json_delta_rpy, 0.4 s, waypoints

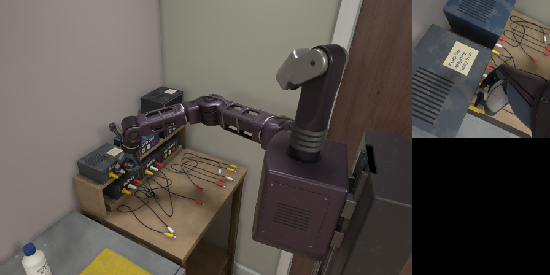R 636 -141 960, 41 51 -75, -15 -78 -61, 0, tips 12 30 90, 15 48 92, 6 38 53, -8 36 47, -18 35 42. Base. Camera 56 538 1619, 30 -80 -51, -93 -37 3

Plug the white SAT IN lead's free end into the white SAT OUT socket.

{"arm": {"position": {"x": -3.2, "y": -0.3, "z": -1.4}, "rotation": {"roll": 0.1, "pitch": -0.2, "yaw": 0.1}, "thumb": {"thumb_x": 6.4, "thumb_y": 23.1, "thumb_z": -16.1}, "index": {"index_x": 6.1, "index_y": -23.5, "index_z": -19.4}, "middle": {"middle_x": 0.0, "middle_y": 0.0, "middle_z": -0.1}, "ring": {"ring_x": -0.2, "ring_y": -0.6, "ring_z": -0.4}, "little": {"little_x": 0.6, "little_y": -0.8, "little_z": 0.8}}, "base": {"forward": -0.4, "left": 0.0, "turn_left": 0.0}}
